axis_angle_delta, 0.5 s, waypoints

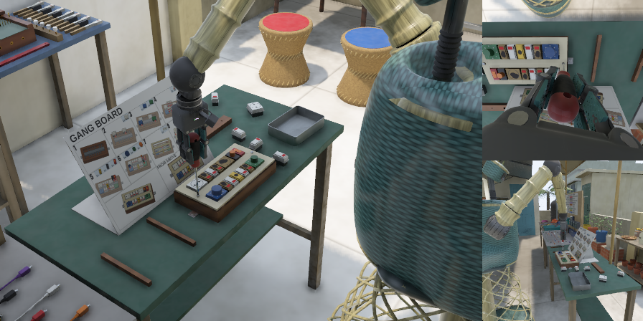R 627 73 999, 1 -1 -100, 42 91 0, 29. Base. Camera -110 1146 1905, 39 -71 -59, -88 -47 -2

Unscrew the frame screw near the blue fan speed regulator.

position: -0.2 0.1 -0.2; rotation: 0.00 0.01 1.00 63.8; gripper: 0.0
